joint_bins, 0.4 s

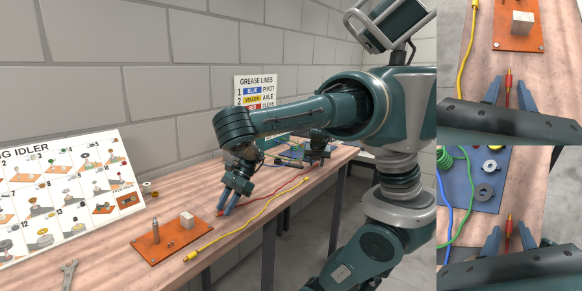R joints 85 23 -120 122 -120 98 165, 345 -165 19, 27 -47 -84, -86 -51 1, 36. L joints 80 76 -117 126 -136 93 148, 303 437 20, 3 59 -81, 100 -6 0, 33. Torso joints 442. Base. Camera -256 858 451, 77 -56 -29, -59 -80 -3

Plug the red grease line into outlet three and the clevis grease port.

126 129 126 125 124 125 127 83 126 128 127 125 126 124 128 76 128 128 128 128
